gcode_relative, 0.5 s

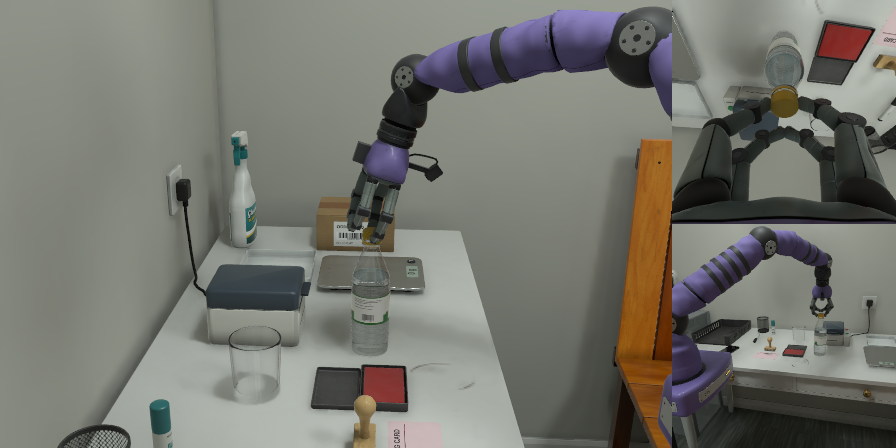R 452 560 221, -4 31 -95, -99 -15 -1, 24, tips 18 -19 146, 18 21 146, -18 6 141, -18 -6 141. Camera -657 536 614, 94 6 -33, 6 -100 0

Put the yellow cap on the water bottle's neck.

G91 G1 X10.1 Y-3.1 Z-0.1 A0.1 B0.1 C-37.4 S9.7
M100 (middle) 0.0 -1.0 -0.5
M100 (ring) 0.0 1.0 -0.5
